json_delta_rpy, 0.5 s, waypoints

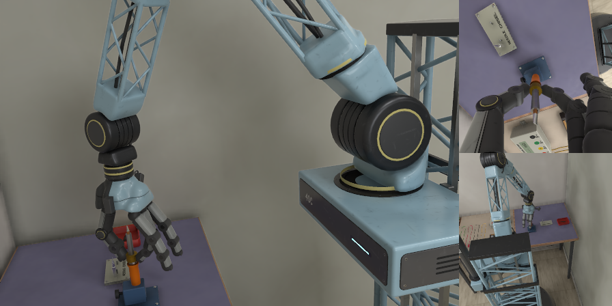R 540 -182 126, 0 0 -100, -89 45 0, 19, tips 0 -22 175, 30 94 176, 0 20 178, -30 95 176. Camera 487 708 591, -19 -94 -29, -97 22 -7

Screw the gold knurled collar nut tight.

{"arm": {"position": {"x": 1.2, "y": 0.7, "z": -0.2}, "rotation": {"roll": 0.0, "pitch": 0.3, "yaw": -12.6}, "grip": 0.15, "thumb": {"thumb_x": 0.0, "thumb_y": -2.2, "thumb_z": 0.3}, "index": {"index_x": 0.0, "index_y": -0.1, "index_z": 0.1}, "middle": {"middle_x": 0.0, "middle_y": 2.1, "middle_z": -0.4}, "ring": {"ring_x": 0.0, "ring_y": -0.1, "ring_z": 0.0}}}
